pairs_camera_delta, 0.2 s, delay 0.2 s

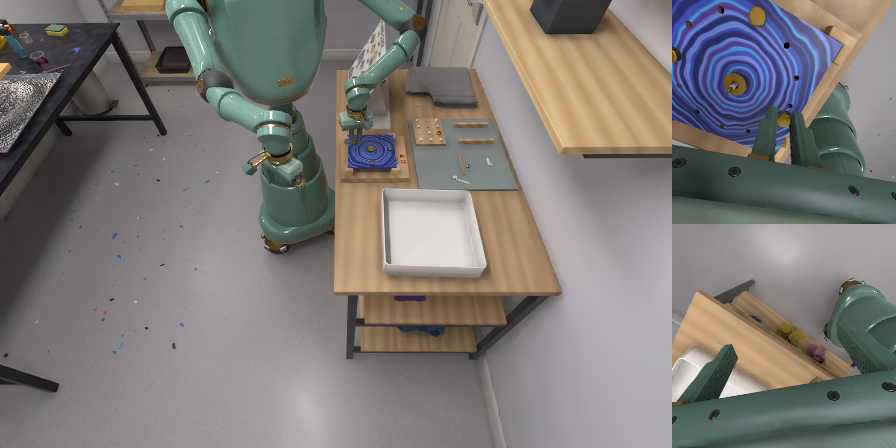R -137 -96 977, 1 58 81, -76 -52 38, 110. L 71 -310 1315, 1 57 82, -98 19 -11, 15. Base. Camera 1797, -2 -58 -82

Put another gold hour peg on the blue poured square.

R: position x=+0 y=+0 z=+0 rotation rx=+0.0 ry=+0.0 rz=+0.1 | L: position x=-8 y=+11 z=+14 rotation rx=+0.0 ry=+0.9 rz=+1.0 grip=-7 | base forward=+0 left=+0 turn_left=+0.0
